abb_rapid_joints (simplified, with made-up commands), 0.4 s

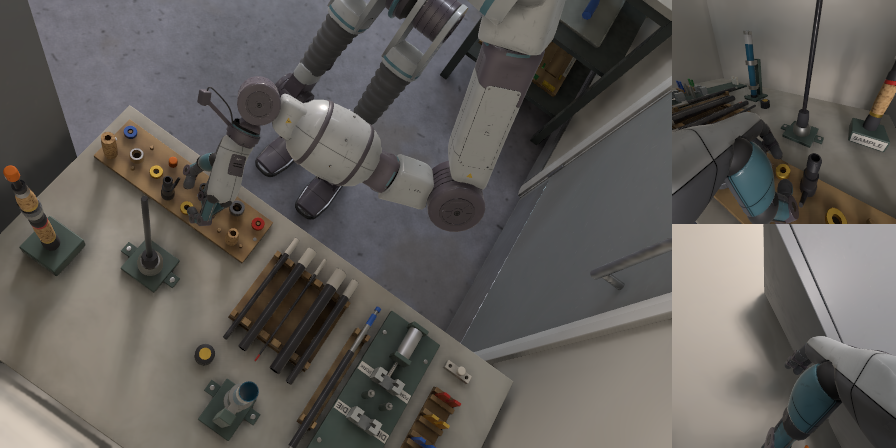R joints 90 62 -21 137 -121 78 -72, 586 -191 1483, 54 72 -43, 84 -48 25, 119, tips 21 -14 152, 30 130 154, 6 130 155. L joints 41 25 -63 118 -20 -95 123, 576 -5 772, 44 -32 -84, -62 -78 -3, 22, tips 24 -28 134, 25 -87 135, 8 -55 92. Torso joints 487. Camera 930 294 1957, -41 -4 -91, -62 74 25
T_ROB_R: MoveAbsJ [89.9,61.8,-21.1,137.5,-121.3,77.9,-72.4], v10, fine, tool0;
T_ROB_R: g_MoveTo 119.0;
T_ROB_R: Set_thumb [21.3,-13.6,151.9];
T_ROB_R: Set_index [29.9,129.6,153.6];
T_ROB_R: Set_middle [5.8,130.2,154.5];
T_ROB_L: MoveAbsJ [41.0,25.4,-62.7,118.3,-20.4,-94.6,123.4], v10, fine, tool0;
T_ROB_L: g_MoveTo 22.2;
T_ROB_L: Set_thumb [23.9,-28.4,133.6];
T_ROB_L: Set_index [25.0,-87.3,135.1];
T_ROB_L: Set_middle [8.4,-54.5,92.4];
Set_torso [487.1];

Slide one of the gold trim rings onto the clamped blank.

T_ROB_R: Set_thumb [21.2,-13.5,151.9];
T_ROB_L: MoveAbsJ [41.0,25.5,-62.5,117.8,-20.2,-94.1,123.4], v10, fine, tool0;
T_ROB_L: g_MoveTo 18.0;
T_ROB_L: Set_thumb [23.9,-32.5,132.6];
T_ROB_L: Set_index [25.1,-84.2,134.1];
T_ROB_L: Set_middle [8.4,-54.5,91.4];
